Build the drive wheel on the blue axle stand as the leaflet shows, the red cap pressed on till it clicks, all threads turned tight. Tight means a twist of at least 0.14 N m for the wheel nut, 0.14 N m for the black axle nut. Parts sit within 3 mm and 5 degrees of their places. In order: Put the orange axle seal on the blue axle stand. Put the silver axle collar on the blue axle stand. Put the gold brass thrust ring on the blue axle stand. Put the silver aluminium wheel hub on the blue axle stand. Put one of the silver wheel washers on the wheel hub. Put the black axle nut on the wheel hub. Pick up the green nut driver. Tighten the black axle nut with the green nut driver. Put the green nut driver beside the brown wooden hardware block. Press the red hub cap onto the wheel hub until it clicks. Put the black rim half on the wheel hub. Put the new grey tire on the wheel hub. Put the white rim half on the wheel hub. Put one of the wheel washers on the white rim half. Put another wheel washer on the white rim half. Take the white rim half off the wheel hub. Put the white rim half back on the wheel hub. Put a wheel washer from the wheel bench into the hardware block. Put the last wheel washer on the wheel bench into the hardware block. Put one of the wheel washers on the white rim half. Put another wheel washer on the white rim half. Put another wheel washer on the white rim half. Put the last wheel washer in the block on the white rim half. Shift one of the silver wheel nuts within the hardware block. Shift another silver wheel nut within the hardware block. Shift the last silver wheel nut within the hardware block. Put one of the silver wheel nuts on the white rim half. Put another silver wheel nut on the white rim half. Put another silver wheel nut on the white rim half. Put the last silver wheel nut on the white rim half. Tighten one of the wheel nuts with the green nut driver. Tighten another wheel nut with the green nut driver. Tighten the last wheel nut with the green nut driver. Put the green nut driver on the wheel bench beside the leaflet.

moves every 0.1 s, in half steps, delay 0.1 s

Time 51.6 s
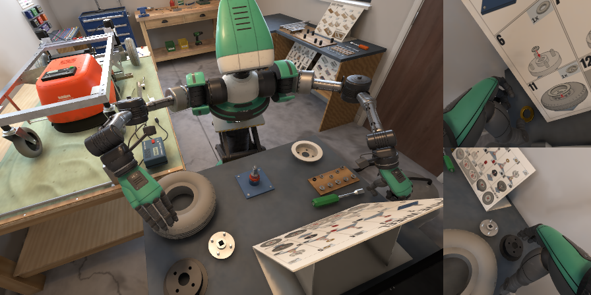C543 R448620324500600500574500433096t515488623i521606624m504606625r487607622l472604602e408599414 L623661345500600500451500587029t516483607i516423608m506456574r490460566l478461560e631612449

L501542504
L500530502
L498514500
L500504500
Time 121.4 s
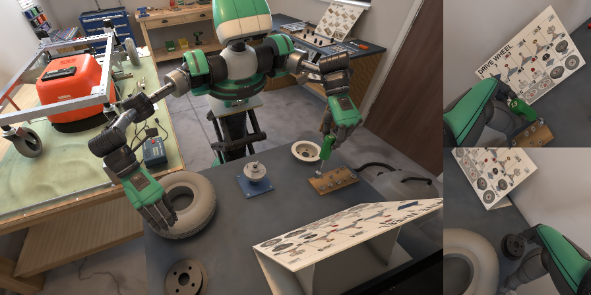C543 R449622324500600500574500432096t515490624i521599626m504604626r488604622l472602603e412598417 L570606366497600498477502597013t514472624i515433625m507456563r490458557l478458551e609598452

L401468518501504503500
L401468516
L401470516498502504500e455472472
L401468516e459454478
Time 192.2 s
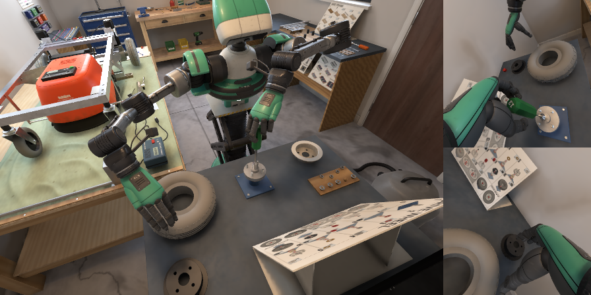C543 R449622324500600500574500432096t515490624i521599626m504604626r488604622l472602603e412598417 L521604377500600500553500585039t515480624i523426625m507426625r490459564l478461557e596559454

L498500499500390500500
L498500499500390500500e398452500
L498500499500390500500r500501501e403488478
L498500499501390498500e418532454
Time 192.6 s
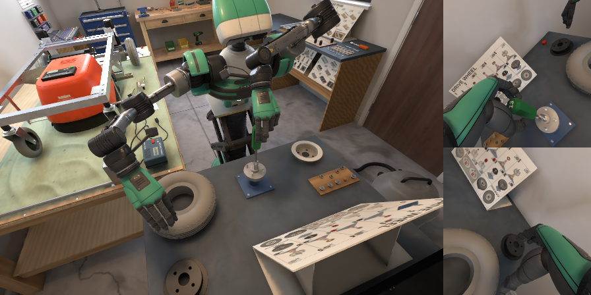C543 R449622324500600500574500432096t515490624i521599626m504604626r488604622l472602603e412598417 L521604376499600500478500598039t515480624i523426625m507426625r490459565l479461559e580545457

L497502501503390499500e427568436
L499502502502394501500e427580436
L500502504502430501500e452558460
L499502506503470499500
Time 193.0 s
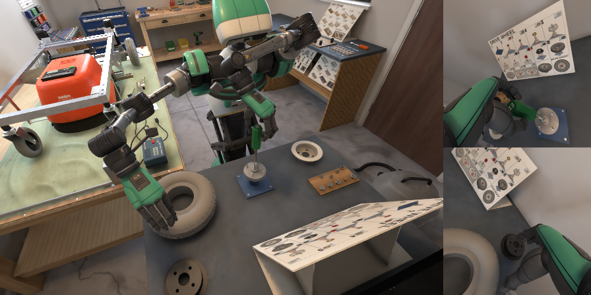C543 R449622324500600500574500432096t515490624i521599626m504604626r488604622l472602603e412598417 L521604376500600499416501555039t515480624i523426625m507426625r490460566l479461559e564555447

L500500504
hold
L499502502502500501500t500498500i500502500m500503500
Lt500495500i500504500m500505500
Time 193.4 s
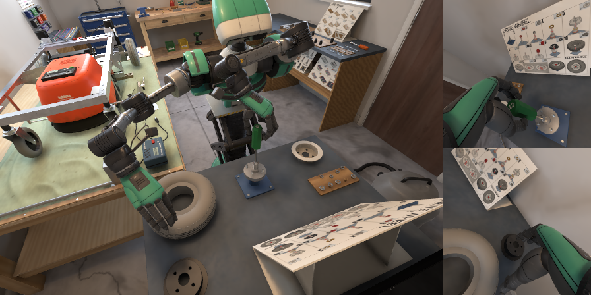C543 R449621325500600500574500432096t515490624i521599626m504604626r488604622l472602603e412598417 L521604377501600499410501543039t515480624i523426625m507426625r490460566l479461559e561558445

L500500500t500495500i500504500m500505500
Lt500495500i500504500m500505500
Lt500496500i500504500m500505500
Lt500496500i500504500m500505500
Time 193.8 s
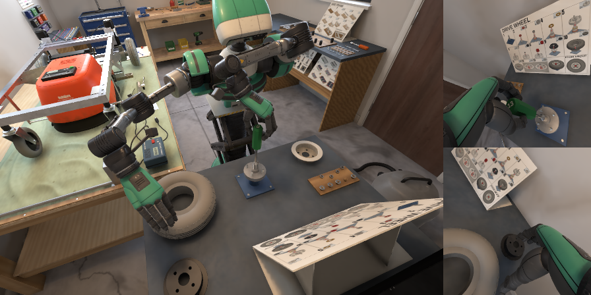C543 R449622324500600500574500432096t515490624i521599626m504604626r488604622l472602603e412598417 L521604377500600500410500543029t515475624i523431625m507432625r490460566l479461559e561559445

Lt500499500i501500500m500501500
Lt500493498i500501499m500502498r500500499
Lt501488497i499504499m499504498r500500497l500500498
Lt501485496i499507498m499507497l501500497
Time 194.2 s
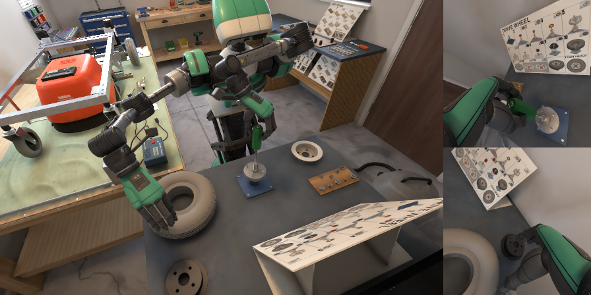C543 R449622324500600500574500432096t515490624i521599626m504604626r488604622l472602603e412598417 L521604377500600500410500543026t515473624i524432625m507433625r490460566l479461559e561559445

Lr500500497
L500498500500506500500i499508499m500507498r500500497l501499497
L500498500500516500500r500500497e521508496
L500498500500548500500i499508498r500500497l500500498
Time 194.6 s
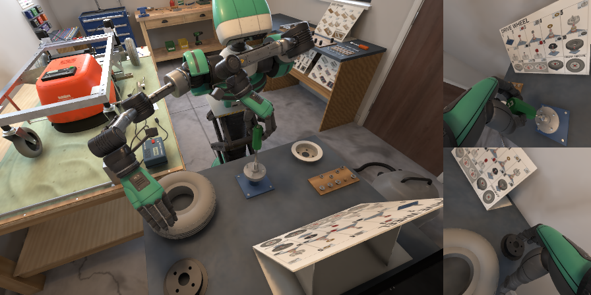C543 R449622324500600500574500432096t515490624i521599626m504604626r488604622l472602603e412598417 L521604376500600500411500546024t515472624i524432625m506435625r490460562l479460555e561558445

L500498500499582502500r500499497l500500498
L502498501499602502500
L501496503497608501500i499507498m500505498r500499497l500499498
L501496503498608499500e595522521
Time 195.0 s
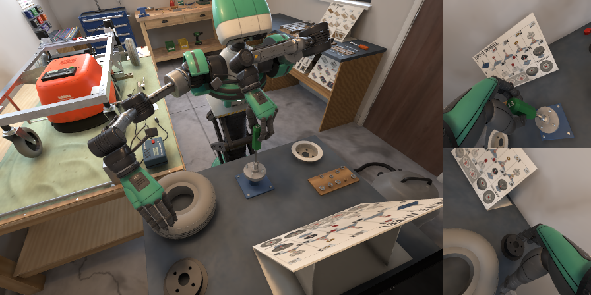C543 R449622324500600500574500432096t515490624i521599626m504604626r488604622l472602603e412598417 L521605376500600501451500587024t515472624i524433625m506435625r490459559l479460553e576559446

L500496500498608499500
L500496500499608502500r500499499l500499499
L502496501499608502500e558556507
L503496499499608502500
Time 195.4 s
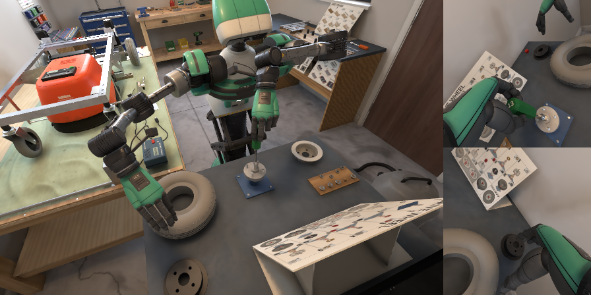C543 R449622324500600500574500432096t515490624i521599626m504604626r488604622l472602603e412598417 L521605377501600500526499597024t515472624i524433625m506435625r490459557l478459551e594566449

L503496499499606502500r499499499
L501496498499606502500
L500500500500608500500e461536468
L499500502500610500500
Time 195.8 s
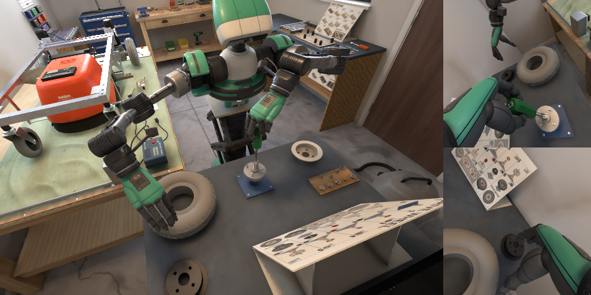C543 R449622324500600500574500432096t515490624i521599626m504604626r488604622l472602603e412598417 L521604376500600500585500552024t515472624i524433625m506435625r490458556l478459551e598579446

L497500501499606502500
L497502501499594502500
L499502502498578499500e406476475
L499502502499568497500
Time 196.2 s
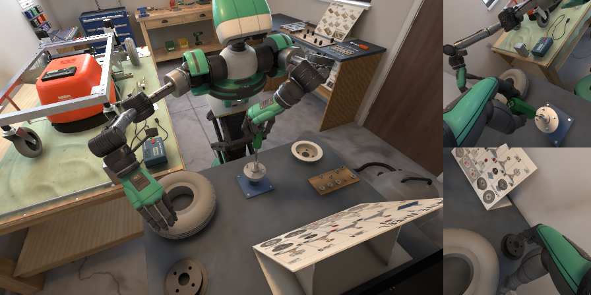C543 R449622324500600500574500432096t515490624i521599626m504604626r488604622l472602603e412598417 L521604376499600501599501484024t515472624i524433625m506435625r489458556l478459551e582582439

L502498501499548497500e407466495
L499498502500524500500
L503498499
hold
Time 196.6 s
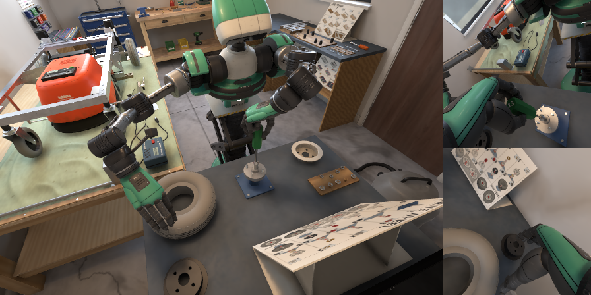C543 R449622324500600500574500432096t515490624i521599626m504604626r488604622l472602603e412598417 L521604376499600501590501457024t515472624i524433625m506435625r489458556l478459551e565577438

hold
hold
Lt501490498i499505499m500503499
L499498502498498499500t500497500i500502500m500501500
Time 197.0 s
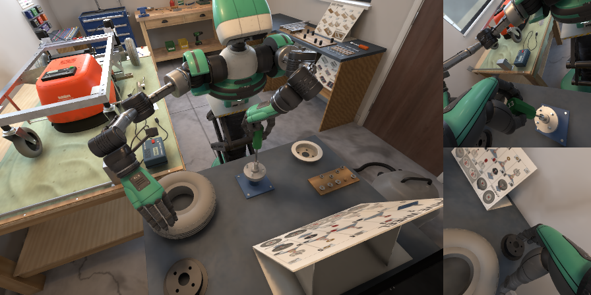C543 R449622324500600500574500432096t515490624i521599626m504604626r488604622l472602603e412598417 L521604376500600500590501457024t515472624i524433625m506435625r489458556l478459551e565577438

Lt500501500i500499500m500499500
L502498501500492500500t500501500i500499500m500499500
L501498498500470500500t500502500i500498500m500498500e557492509
L500498500500446500500t500502500i500497500m500498500
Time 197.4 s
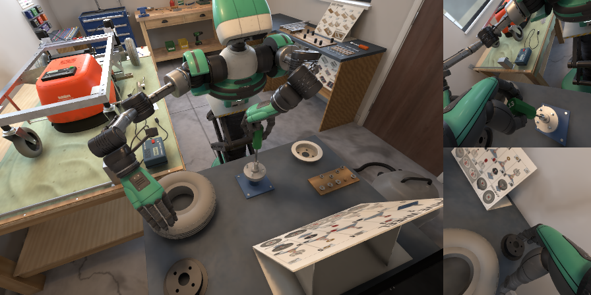C543 R449622324500600500574500432096t515490624i521599626m504604626r488604622l472602603e412598417 L521604376500600500592500461027t515474625i524431625m506433625r489458556l478459551e567577438

L503498503502430501500t500506500i500494500m500494500r500501502l500500502
L501498503501416503500i500496500m500494500r500501504
L500496500499402502500l501502505
L499496502500394500500r500501506l500501503
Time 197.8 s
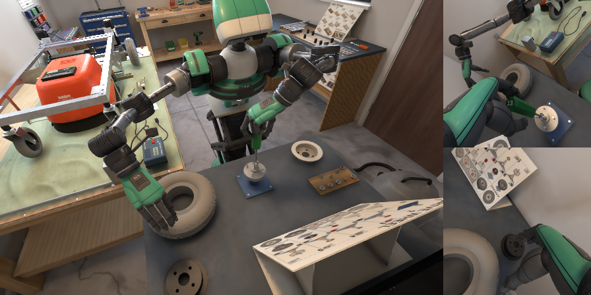C543 R449622324500600500574500432096t515490624i521599626m504604626r488604622l472602603e412598417 L521605376500600500599499513038t515480625i524426625m506427625r490459559l478459553e587575443

L497496501499390502500l501502504
L497498501499390502500r500501505e512416549
L497500501499392502500r500500502l501501503
L497500501500392500500r500500502e450406535
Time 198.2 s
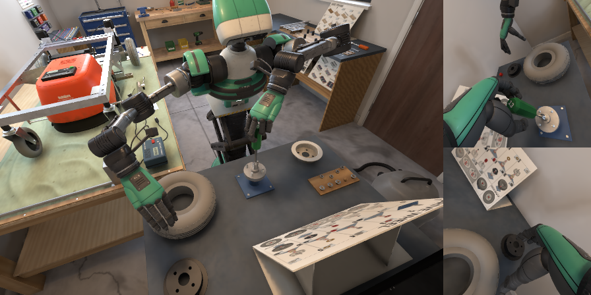C543 R449622324500600500574500432096t515490624i521599626m504604626r488604622l472602603e412598417 L521604376500600500561500579039t515480625i524426625m506426625r490460565l479461558e597563452

L497500501500392500500
L497500501500390500500e408432512
L498500499500390500500
L498498499500390500500e402486480
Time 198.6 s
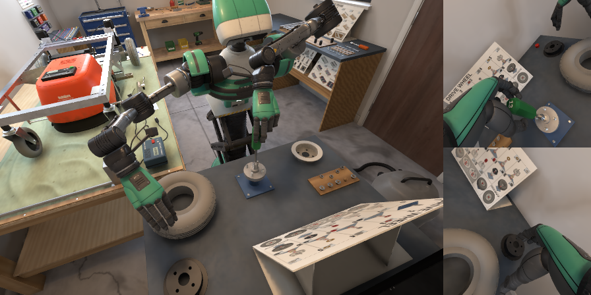C543 R449622324500600500574500432096t515490624i521599626m504604626r488604622l472602603e412598417 L521604377500600500488500599039t515480625i524426625m506426625r490460566l479461559e584546458

L500500500502390501500e419528454
L500500500502390501500e429564437
L499504502503396499500e433584434
L498504504503430499500
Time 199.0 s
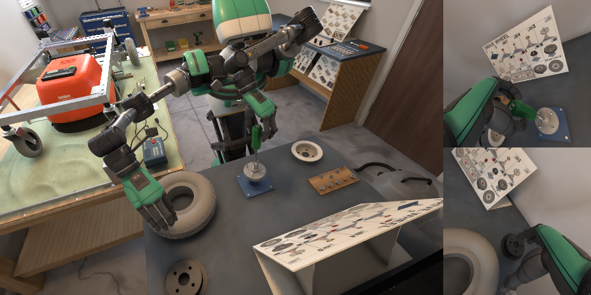C543 R449622325500600500574500432096t515490624i521599626m504604626r488604622l472602603e412598417 L521604376499600499422500563039t515480625i524426625m506426625r490460566l479461559e567549451

L498502504503470499500
hold
hold
hold
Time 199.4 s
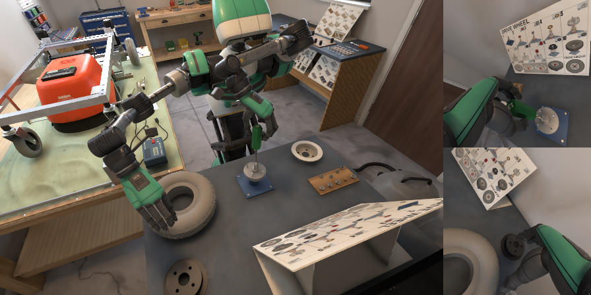C543 R449621325500600500574500432096t515490624i521599626m504604626r488604622l472602603e412598417 L521604376500600499410501544039t515480625i524426625m506426625r490460566l479461559e560557446

hold
hold
L500502500
hold
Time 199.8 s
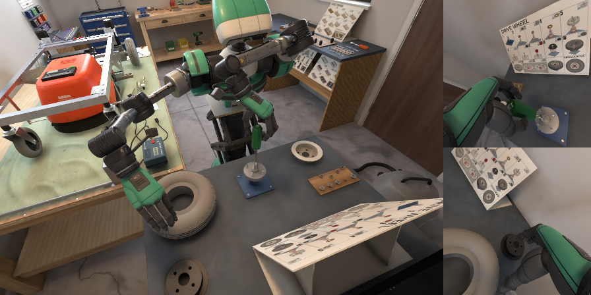C543 R449622324500600500574500432096t515490624i521599626m504604626r488604622l472602603e412598417 L521604376500600500410501545039t515480625i524426625m506426625r490460566l479461559e560557446

hold
hold
Lt500494500i500505500m500505500
hold
Lt500494500i500505500m500505500
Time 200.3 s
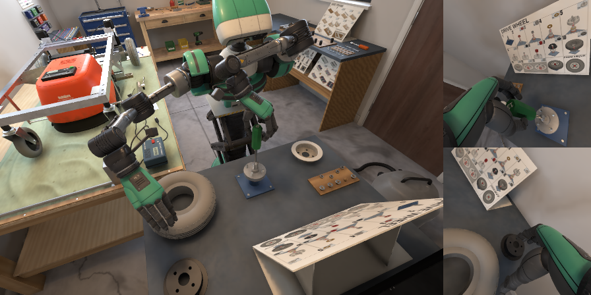C543 R449622324500600500574500432096t515490624i521599626m504604626r488604622l472602603e412598417 L521605376500600500410500545034t515478625i524429625m506429625r490460566l479461559e560557446

Lt500495500i500505500m500505500
Lt500495500i500505500m500505500
Lt500500499i500503500m500501500
Lt501494498i499502499m500502499r500500499
Lt501487497i499504499m500504498r500500497l500499498
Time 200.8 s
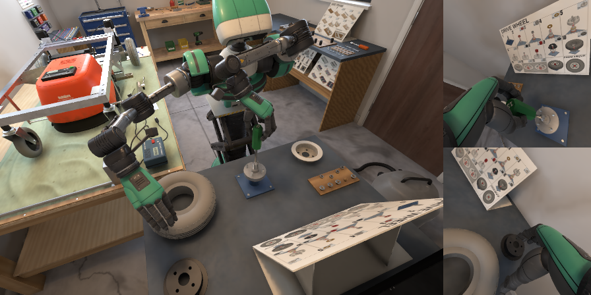C543 R449622324500600500574500432096t515490624i521599626m504604626r488604622l472602603e412598417 L521605376500600500410500545027t515475625i524433626m506433626r490460566l479461559e560557446

Lt502483496i499506498m500506497l501500497
Lt501485496r500500497l501499497
L499498502500502500500i499508498m500507498r500500497l501499498e506506496
L499498502500508500500m500507498r500500497l501499498e513508495
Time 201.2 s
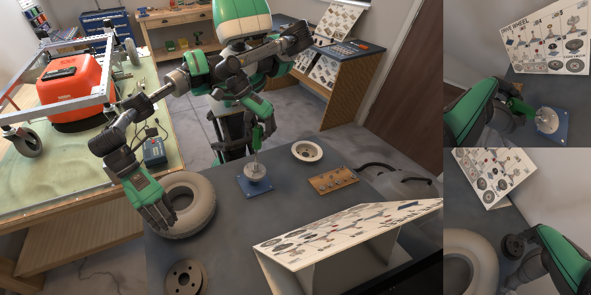C543 R449622324500600500574500432096t515490624i521599626m504604626r488604622l472602603e412598417 L521605376500600500411501545024t515472624i524433625m506433625r490460563l479461556e560557446

L502498501500528500500r500500497l500500498e539512495
L502498501499566502500e578516496
L502496501499594502500r500499497l500500498
L502496501499606502500
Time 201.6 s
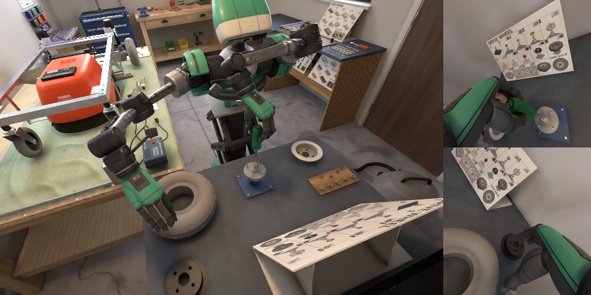C543 R449622324500600500574500432096t515490624i521599626m504604626r488604622l472602603e412598417 L521605376500600500429500570024t515472624i524433625m506434625r490460560l479460554e569560445

L501496503500608500500
L499496502498608499500r500499498l500499499e591530522
L500496500497608501500
L500496500499606502500e562544513
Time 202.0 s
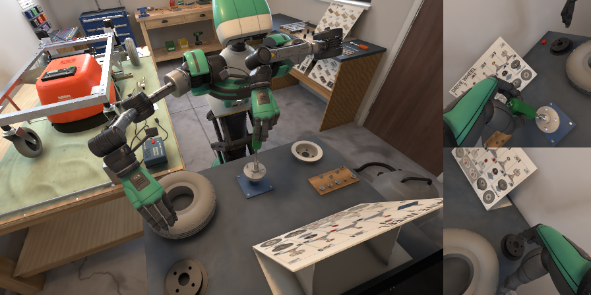C543 R449622324500600500574500432096t515490624i521599626m504604626r488604622l472602603e412598417 L521605376501600500498500600024t515472624i524433625m506434625r490459557l478459552e589564448

L503496499499606502500r500499499l500499499
L503498499499608502500
L501498498499608502500
L500498500500608500500e474546474
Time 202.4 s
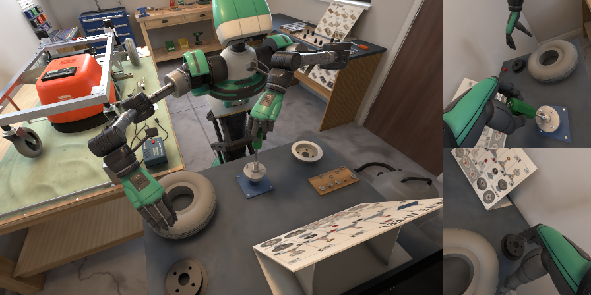C543 R449622324500600500574500432096t515490624i521599626m504604626r488604622l472602603e412598417 L521605376500600500568500574024t515472624i524433625m506434625r490458556l478458551e599575448

L499498502500608500500e451526468
L497498501500608500500
L497500501499600502500
L499502502500584500500e407490473
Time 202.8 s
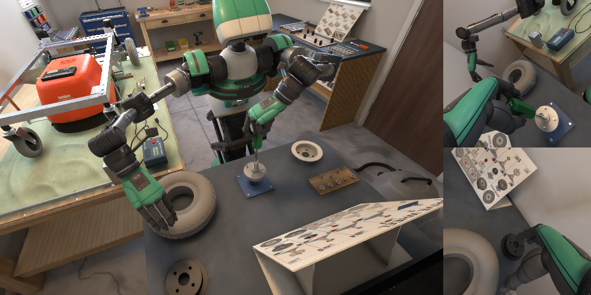C543 R449622324500600500574500432096t515490624i521599626m504604626r488604622l472602603e412598417 L521604376500600501600500506024t515472624i524433625m506434625r490458556l478458551e589582442

L499502502498570499500e406470481
L500500500498560499500
L500500500498538499500
hold
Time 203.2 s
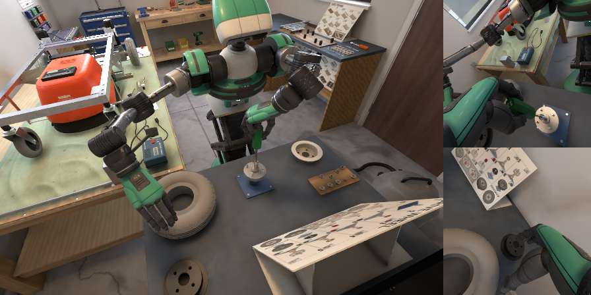C543 R449622324500600500574500432096t515490624i521599626m504604626r488604622l472602603e412598417 L520605376499600501591501459024t515472624i524433625m506434625r490458556l478458551e569578438

L504498500
L504498502
hold
hold
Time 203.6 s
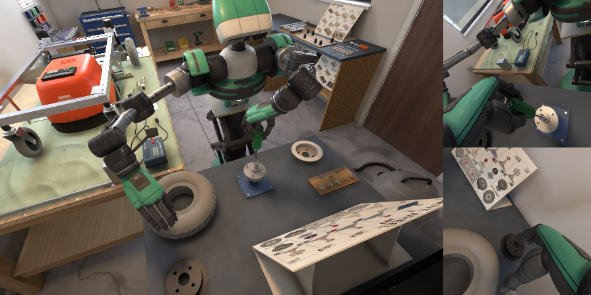C543 R449622324500600500574500432096t515490624i521599626m504604626r488604622l472602603e412598417 L521605376500600500590500457024t515472624i524433625m506434625r490458556l478458551e565578438

hold
hold
L502498501
L502496501
hold
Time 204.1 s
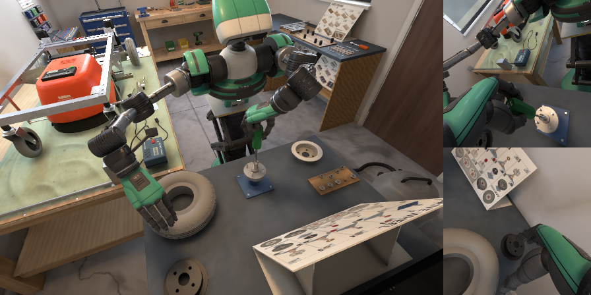C543 R449622324500600500574500432096t515490624i521599626m504604626r488604622l472602603e412598417 L521605376500600500590500457024t515472624i524433625m506434625r490458556l478458551e565578438

hold
hold
L501498503t500493499i499504499m500504499e506490502
L501498503500498500500t501500500i500501500m500501500
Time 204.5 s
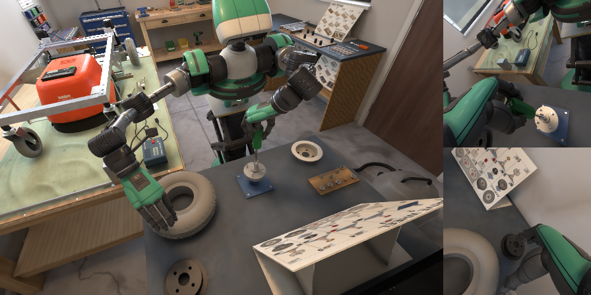C543 R449622324500600500574500432096t515490624i521599626m504604626r488604622l472602603e412598417 L521604376500600500590500457024t515472624i524433625m506434625r490458556l478458551e565578438

Lt500501500i500499500m500499500
L500498500500492500500t500501500i500498500m500498500
L500498500501470498500t500501500i500497500m500497500e559494510
L500498500500446500500t500502500i500497500m500497500
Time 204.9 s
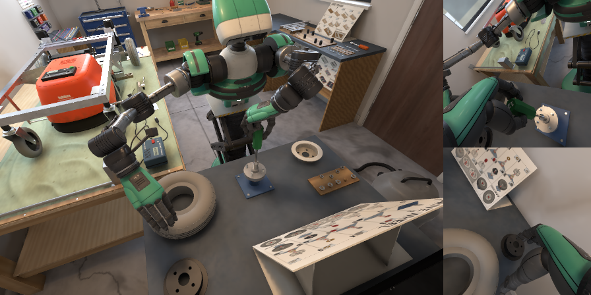C543 R449622324500600500574500432096t515490624i521599626m504604626r488604622l472602603e412598417 L521604376500600500592500462028t515475625i524431626m506432625r490458556l478458551e567577438

L504498502500430500500t500505500i500495500m500495500r500500503l500501503
L502498501499414502500r500501504
L499496502499400502500i499498500r500502507l501502506
L499496502499392502500l500501503
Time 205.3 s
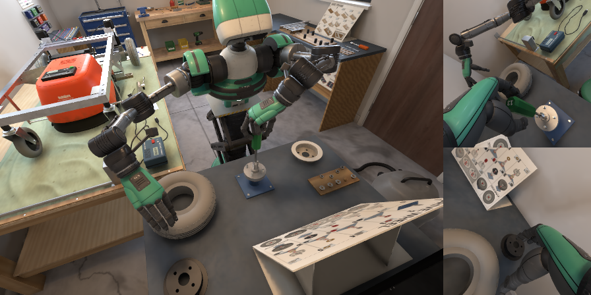C543 R449622324500600500574500432096t515490624i521599626m504604626r488604622l472602603e412598417 L521604376501600500599499515037t515479625i524426626m506427626r490459559l478459554e587575443

L497496501499392502500r500500504l500500503
L497498501499392502500r500500502l500500502e511418546
L497500503499390502500r500500502
L497500501500390500500e451406533
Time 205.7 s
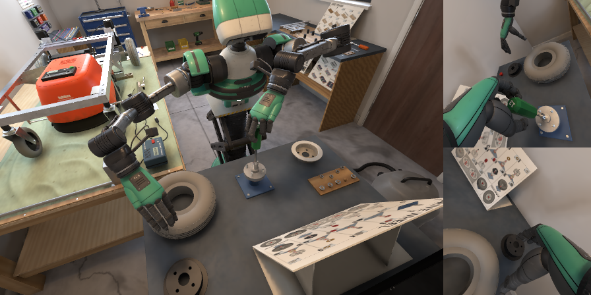C543 R449622324500600500574500432096t515490624i521599626m504604626r488604622l472602603e412598417 L521604376500600500560500580038t515480625i524426626m506426626r490460564l478460558e597563452

L497500501502390501500r500500501l501500501
L498500499502390501500e409436509
L498500499500390500500
L498500499500390500500l500501501e400488479
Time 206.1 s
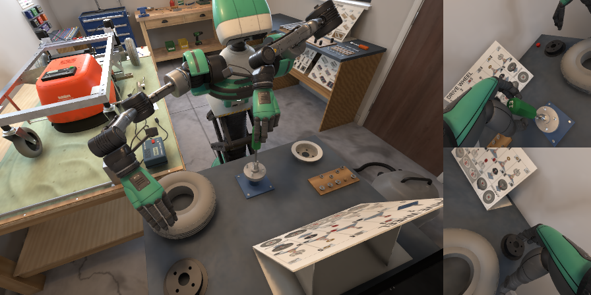C543 R449622325500600500574500432096t515490624i521599626m504604626r488604622l472602603e412598417 L521604377499600500487500599038t515480625i524426626m506426626r490460566l479460559e585547457

L497500501500388500500e416530453
L497500501503388499500e427566438
L499500502503394499500e428584434
L500504504504428500500
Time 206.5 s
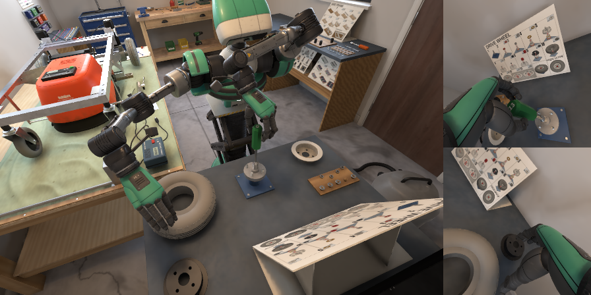C543 R449621324500600500574500432096t515490624i521599626m504604626r488604622l472602603e412598417 L521604376500600499421501561038t515480625i524426626m506426626r490460566l479461560e567551450

hold
L500500504502494501500
hold
L499500502t500497500i500503500m500503500
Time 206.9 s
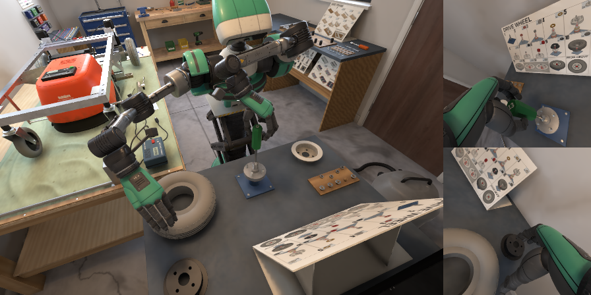C543 R449622324500600500574500432096t515490624i521599626m504604626r488604622l472602603e412598417 L521604377500600500409500542038t515480625i524426626m506426626r490460566l479461560e560558445

Lt500494500i500505500m500505500
Li500505500m500505500
Lt500495500i500506500m500506500
Lt500495500i500506500m500506500
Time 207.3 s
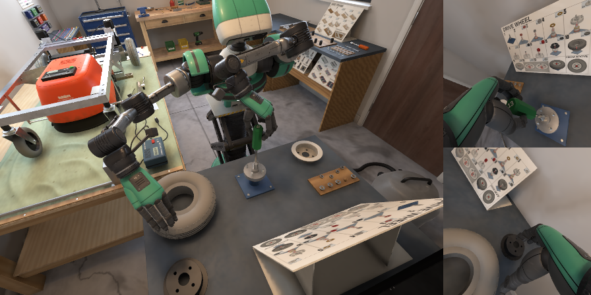C543 R449622324500600500574500432096t515490624i521599626m504604626r488604622l472602603e412598417 L521604376500600500409500542028t515475625i524431626m506431626r490460566l479461560e560558445

Lt500500499i500501500m500506500
Lt500496499i500502499m500501499
Lt501490497i499505498m500502498r500500499l500500499
Lt501486497i499506499m500503498r500500497l501500497
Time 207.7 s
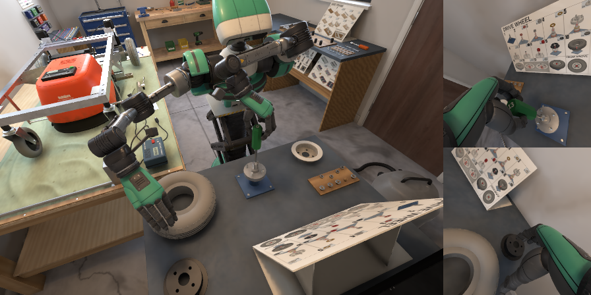C543 R449622324500600500574500432096t515490624i521599626m504604626r488604622l472602603e412598417 L521604377500600500409500542026t515475625i524433625m506435626r490460566l479461560e560558445

Li499506499
Lm500505499r500500497l501499497
L500498500500504500500i499507498m500505498r500500497l501499497e508508497
L500500500500514500500e521510496
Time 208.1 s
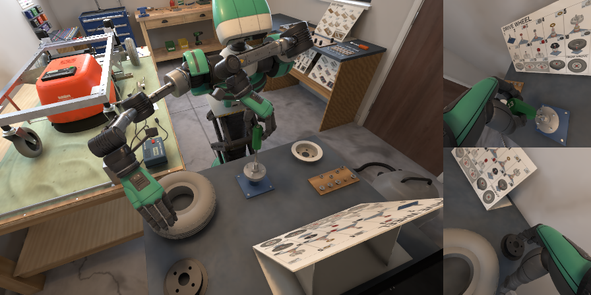C543 R449622324500600500574500432096t515490624i521599626m504604626r488604622l472602603e412598417 L521604377500600500409500542024t515473624i524433626m506435625r490460562l479461556e560558445

L502500501500548500500r500500497l500500498
L502498501500584500500t501488497i499507498l500500498e592502509
L502496501498604499500t501487497r500499497l500500498e611518511
L502496501497608501500t501486496i499508498m500505498l500499498
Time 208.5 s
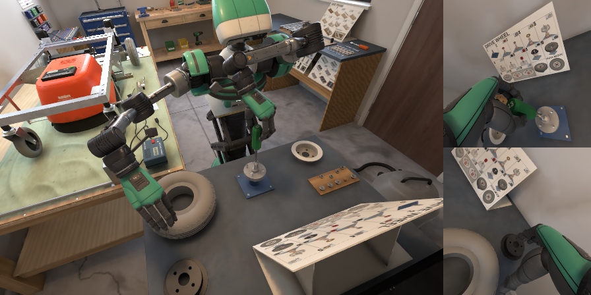C543 R449622324500600500574500432096t515490624i521599626m504604626r488604622l472602603e412598417 L521604376500600501434500575024t515473624i524433625m506435625r491460559l479460553e571559445

L502496501499608502500t501485496i499509498m500506498r499499498
L502496501499608502500r499499499
L500496500497608501500l500499499e574546516
L500496500497608501500r500499499
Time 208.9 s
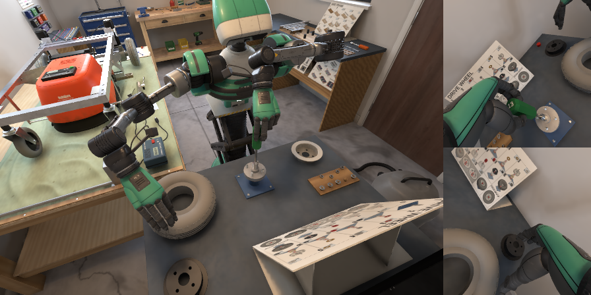C543 R449622324500600500574500432096t515490624i521599626m504604626r488604622l472602603e412598417 L521605377500600500506500600024t515473624i524433626m506435625r490459557l479459552e591566447

L502496501500608500500
L503500499500608500500
L501500498499608502500
L500500500501608503500e464532472
